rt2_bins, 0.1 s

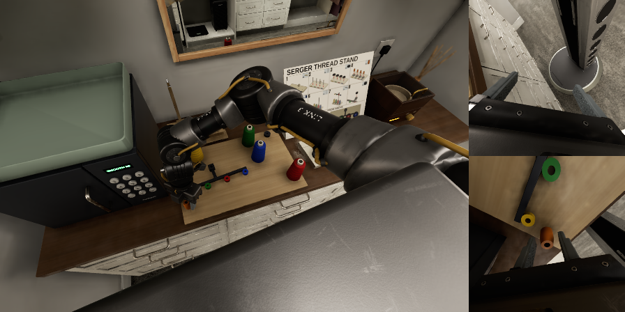R 400 43 941, -12 12 -98, -73 -69 0, 44. L 123 202 909, -9 -66 -75, -57 65 -51, 110. Base. Head -22 57. Camera 115 -25 1621, 50 -20 -84, -37 -93 0

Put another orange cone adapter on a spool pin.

0 128 128 125 128 128 128 153 128 128 128 128 128 128 0 128 128 128 128 128
